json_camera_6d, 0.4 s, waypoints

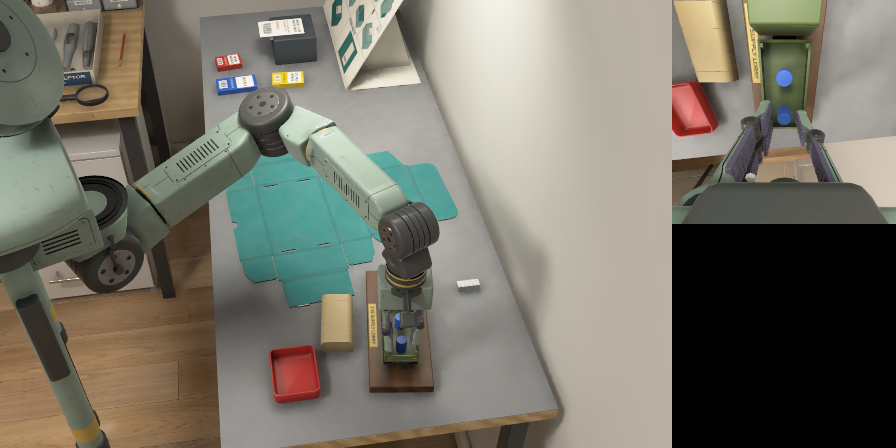R 110 186 1372, 1 72 69, 100 -1 -1, 30. Base. Camera 1183, -2 -72 -69
{"arm": {"position": [0.110, 0.186, 1.372], "rotation": [0.004, -0.693, 0.721, 1.000, -0.008, -0.013], "gripper": 0.030}, "base": [0.000, 0.000, 0.000]}

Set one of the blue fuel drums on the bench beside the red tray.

{"arm": {"position": [0.110, 0.186, 1.373], "rotation": [0.004, -0.693, 0.721, 1.000, -0.008, -0.013], "gripper": 0.012}, "base": [0.000, 0.000, 0.000]}
